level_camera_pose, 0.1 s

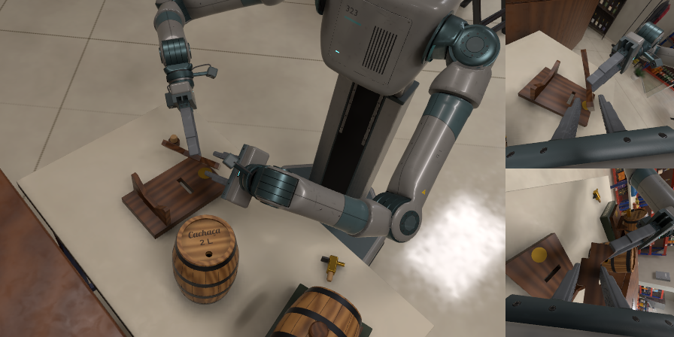R -67 946 801, 25 55 -80, -5 -82 -58, 44. L -13 922 741, -48 58 65, 35 -56 76, 40. Base. Camera 1101, 7 78 62, 100 -8 0
R483737450525555420495418442044 L497730435452558565535444576040 B500500500

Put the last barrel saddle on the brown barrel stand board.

R483737450525555420495418443034 L493735441451558565534444576040
